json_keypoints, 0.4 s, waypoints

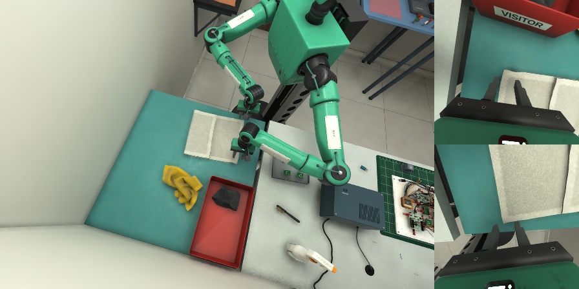R 341 210 68, 0 2 -100, 92 -39 0, 35. L 438 429 67, 9 18 -98, 91 -41 1, 35. Base. Camera 709 688 1020, -17 -33 -93, -97 23 10
{"right": {"points": [340.4, 208.2, 187.7, 315.6, 220.7, 67.8, 366.3, 199.4, 67.7]}, "left": {"points": [427.7, 407.6, 184.7, 463.8, 418.2, 67.4, 413.1, 440.7, 66.9]}, "base": [0.0, 0.0, 0.000]}

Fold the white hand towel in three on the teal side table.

{"right": {"points": [340.9, 211.3, 136.7, 317.0, 224.8, 16.7, 367.2, 202.2, 16.8]}, "left": {"points": [434.2, 415.7, 135.3, 470.0, 425.9, 17.9, 419.5, 448.7, 17.6]}}
